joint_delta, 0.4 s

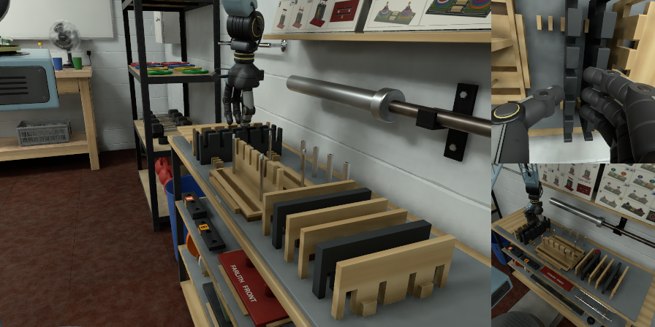R joints -3 44 17 107 -14 28 -56, 689 195 147, 2 11 -99, 10 99 11, 23, tips 0 -24 176, 30 22 178, 0 22 178, -30 22 178. Torso joints 585. Camera 180 -798 389, 44 83 -33, 89 -46 1

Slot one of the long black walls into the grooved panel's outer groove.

R504525498495497479495501t500500500i500500500m500500500r500500500
